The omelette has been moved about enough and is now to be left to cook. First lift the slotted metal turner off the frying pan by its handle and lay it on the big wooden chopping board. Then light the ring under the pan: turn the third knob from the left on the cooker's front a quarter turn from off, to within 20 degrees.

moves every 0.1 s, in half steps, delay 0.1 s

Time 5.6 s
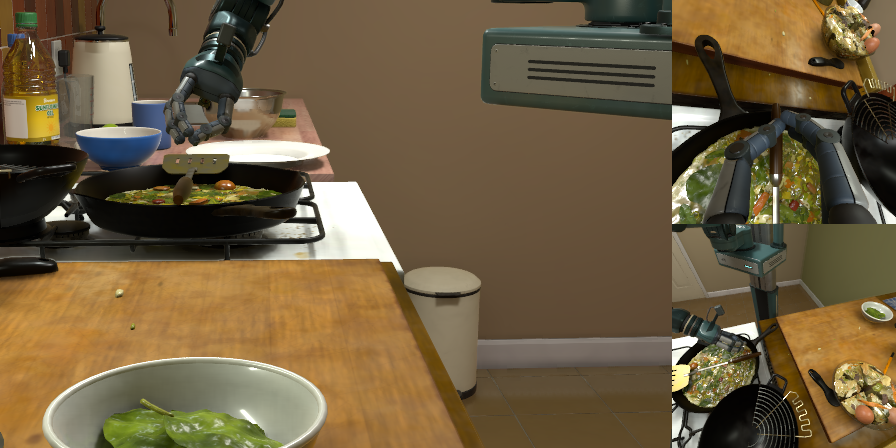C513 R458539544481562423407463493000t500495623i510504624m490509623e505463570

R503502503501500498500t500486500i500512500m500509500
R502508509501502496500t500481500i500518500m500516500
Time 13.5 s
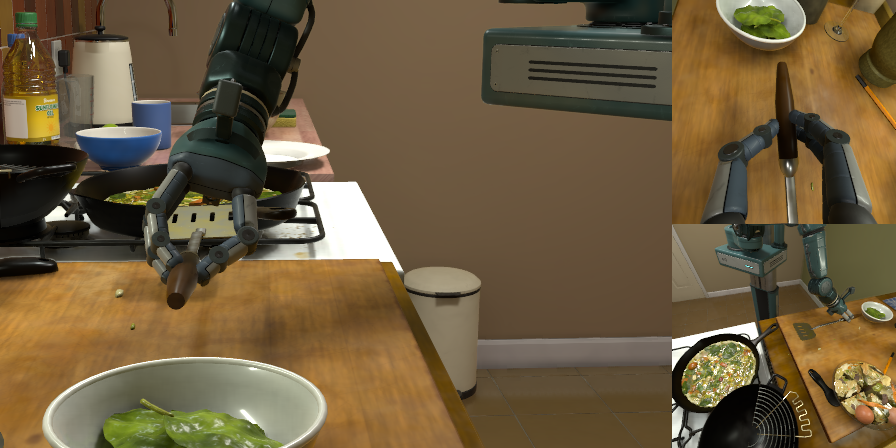C513 R475549426485567427403475497008t500490622i510511623m490513623e509462486

hold
hold
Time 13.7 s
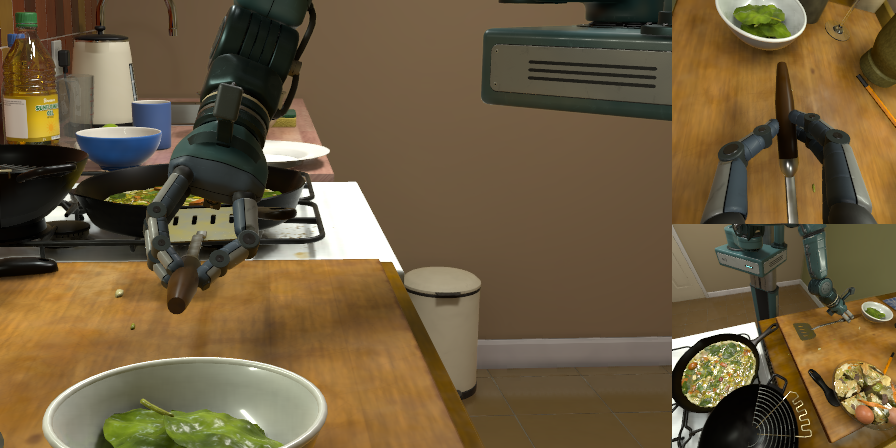C513 R475549426485567427403475497008t500490622i510511623m490513623e509462486

hold
R501498502
R501498504t500521488m500479489
hold
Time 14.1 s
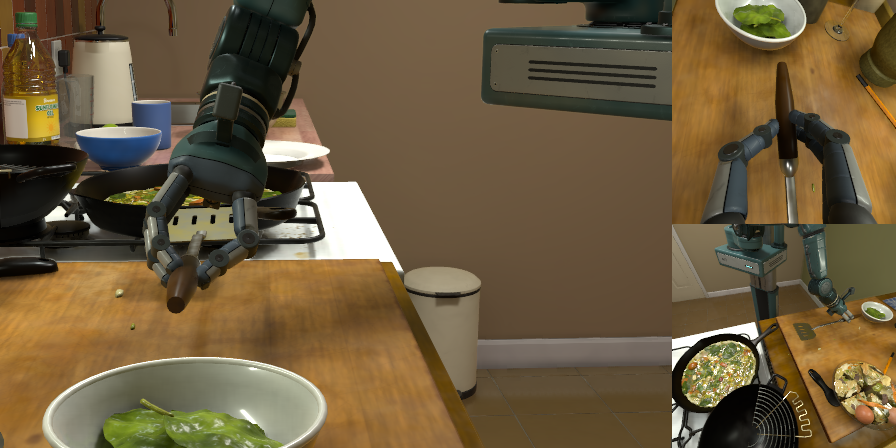C513 R475549426485567427403475497008t500490622i510511623m490513623e509462486

hold
hold
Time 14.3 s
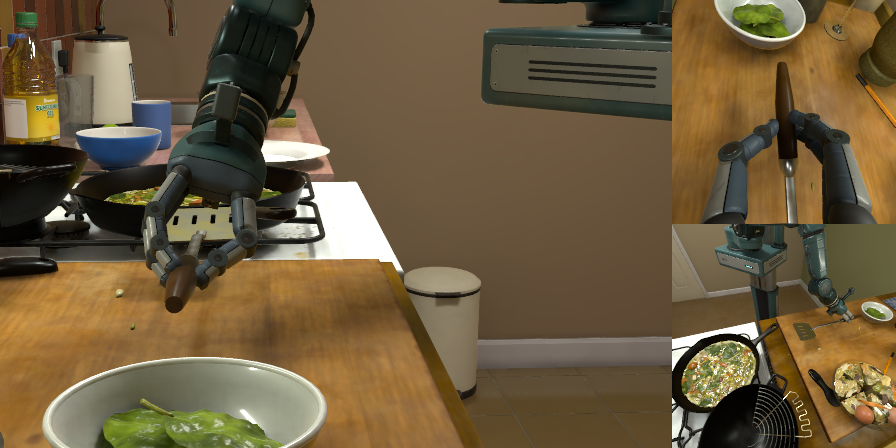C513 R475549426485567427403475497008t500490622i510511623m490513623e509462486

hold
R504508501e500512492
R503524503e500528492
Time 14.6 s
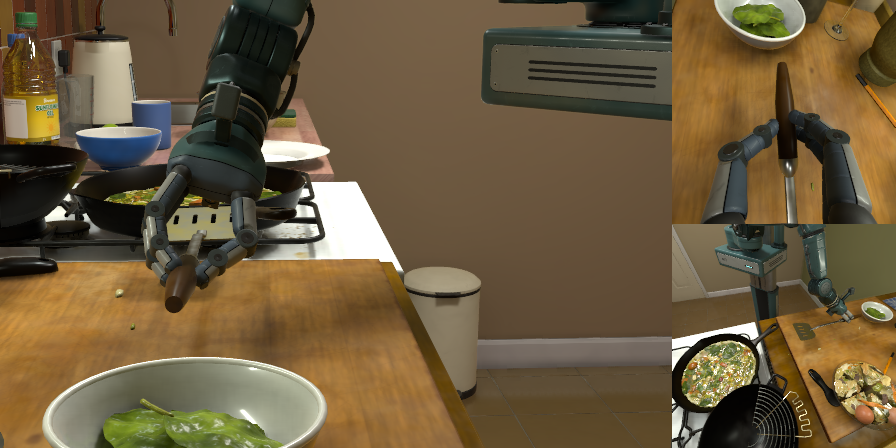C513 R475549426485567427403475497008t500490622i510511623m490513623e509463486

R504540501e499544496
R504546501e499550498
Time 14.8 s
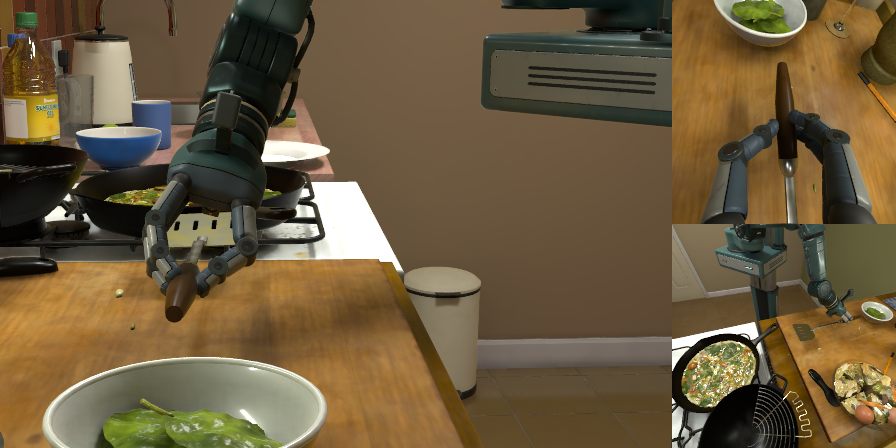C513 R475553426485567427403475497008t500490622i510511623m490513623e509467486

R503546503e499550498
R503538503e501544498
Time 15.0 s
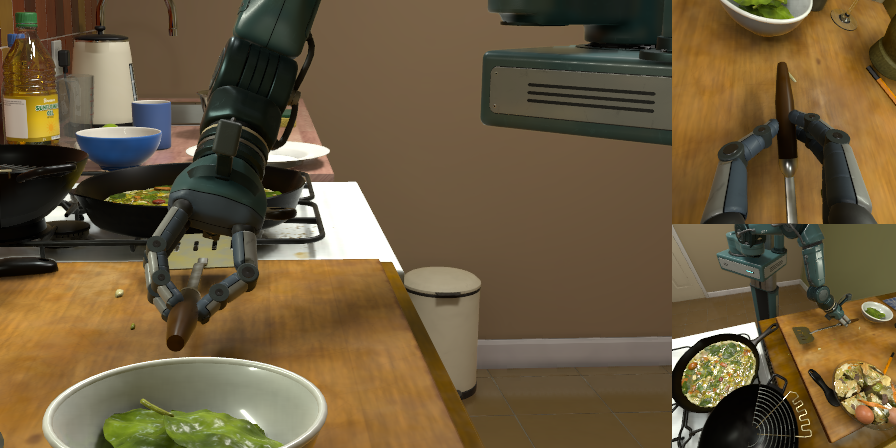C513 R475558426485567427403475497008t500490622i510511623m490513623e509472486

R503522503e502530499
hold
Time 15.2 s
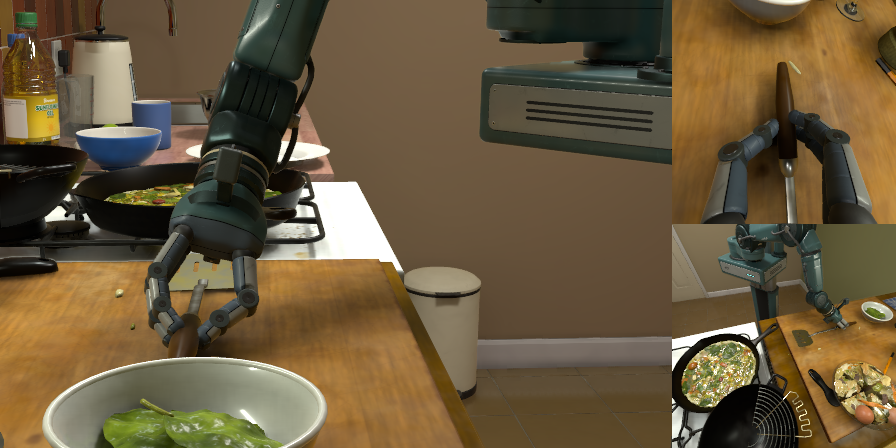C513 R475562426485567427403475497008t500490622i510511623m490513623e509475486

hold
hold
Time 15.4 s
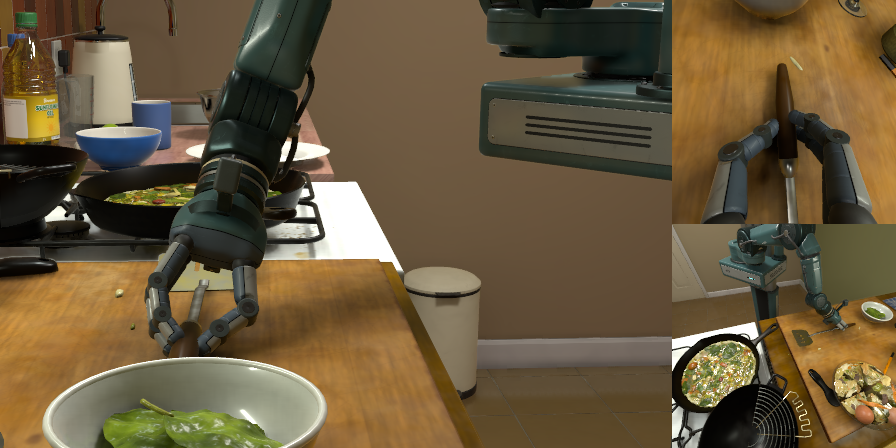C513 R475562426485567427403475497008t500490622i510511623m490513623e509475486

hold
hold
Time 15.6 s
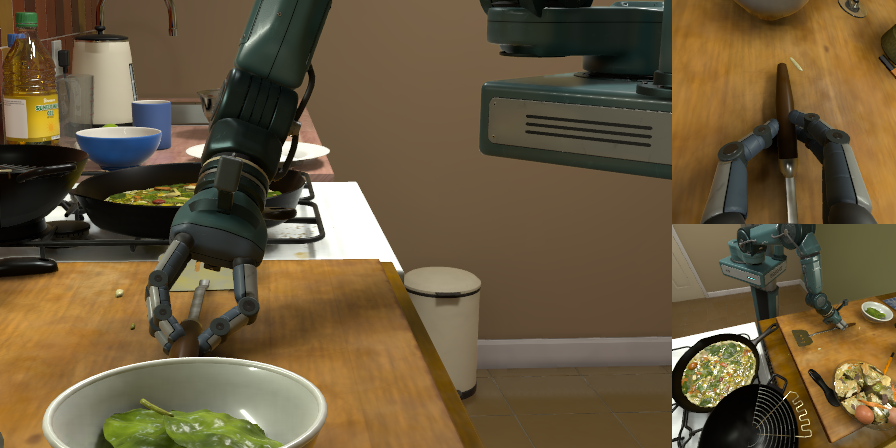C513 R475562426485567427403475497008t500490622i510511623m490513623e509475486

R502498501t500512495i500489496m500488495
R502496501t500501500i500499500m500499500
R503494503t500499500i500501500m500501500
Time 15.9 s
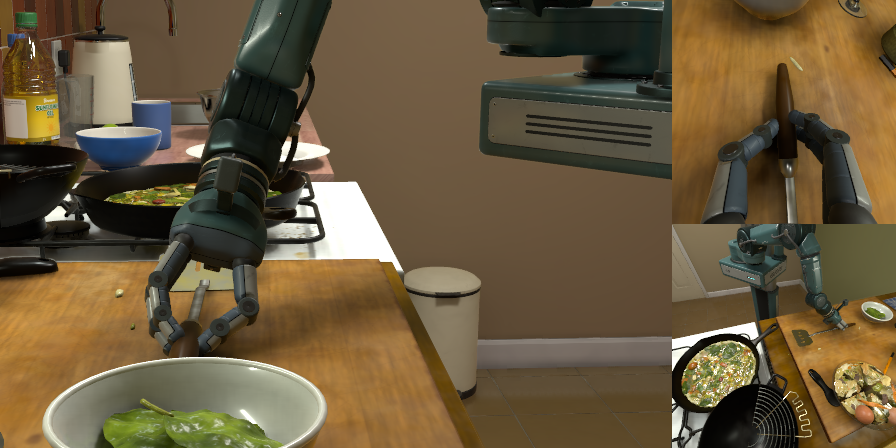C513 R475562426485567427403475497009t500489622i510511623m490514623e509475486

Rt500498500i500503500m500502500
R504496501t500497499i500504499m500503499
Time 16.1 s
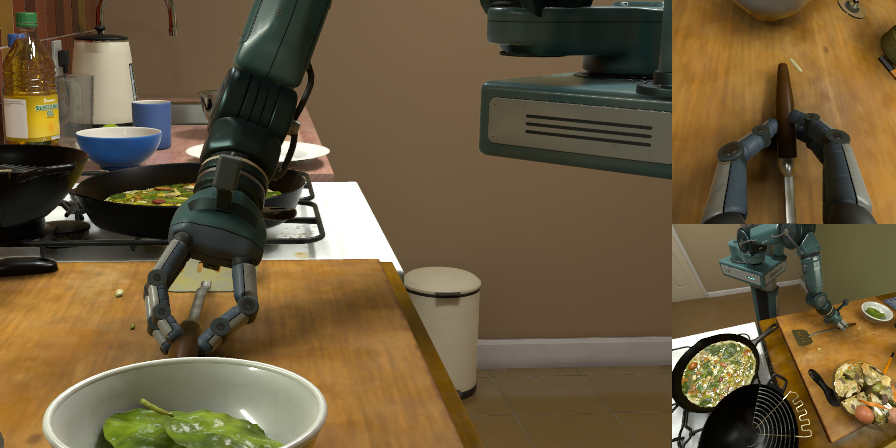C513 R475562426485567427403475497012t500487623i510512624m490515624e509475486

R503494503t500493499i500507499m500507499
R504480509t500490500i500509500m500508500
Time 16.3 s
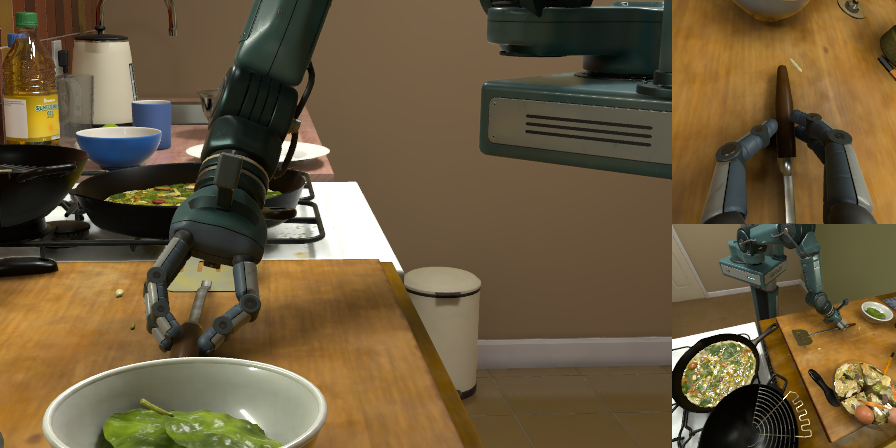C513 R475562426485567427403475497015t500486622i510514623m490516623e509474486

R505462518499502498500m500505500
R508442538498506493500
